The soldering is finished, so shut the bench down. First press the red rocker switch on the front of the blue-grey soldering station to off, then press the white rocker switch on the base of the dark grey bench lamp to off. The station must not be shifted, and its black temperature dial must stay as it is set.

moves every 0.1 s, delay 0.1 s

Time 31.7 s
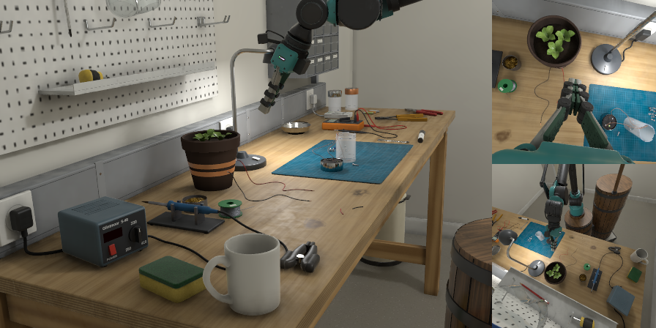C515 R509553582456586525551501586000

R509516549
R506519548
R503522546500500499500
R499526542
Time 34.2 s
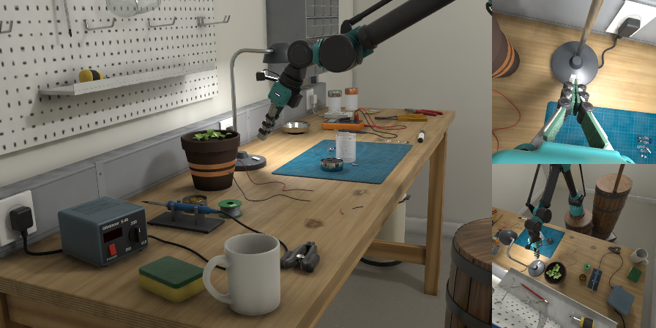C515 R508579623456586525550500587000

R486517508
R488520507
R492519505
R496514503
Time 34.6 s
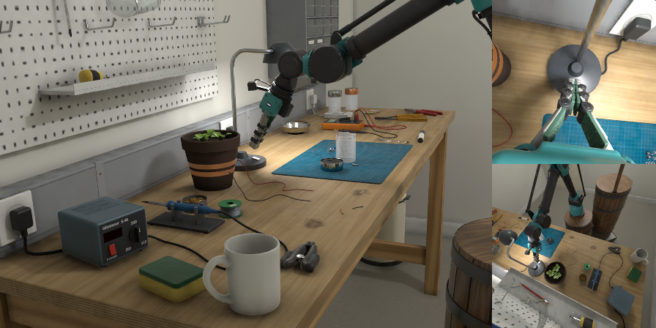C515 R502587626457586525551500586000

R498509501499500500500
R501506500
R501504500
hold
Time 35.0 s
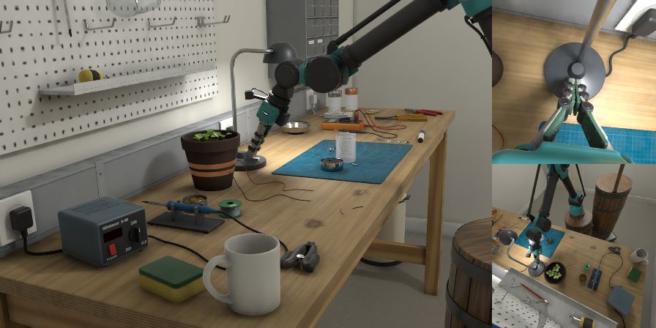C515 R500592627457587525550501586000

hold
R501496500
R501491500
R503485499
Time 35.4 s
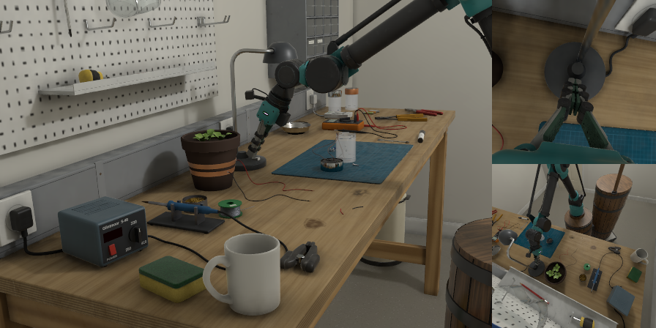C515 R500592627457587525550501586000

R505482498
R504487498
hold
hold
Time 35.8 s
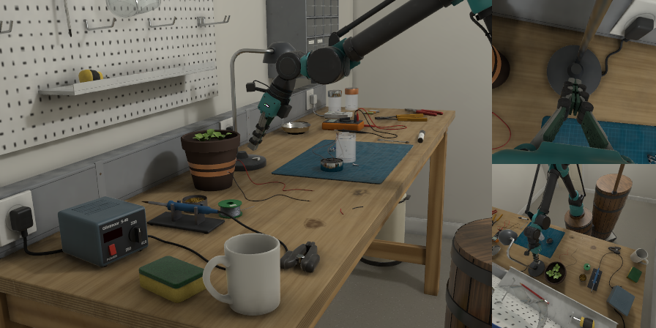C515 R501586626457587524550501586000

R505493497500500500540
R510486494500500500540
R517478490501500500540
R522473487501500500540
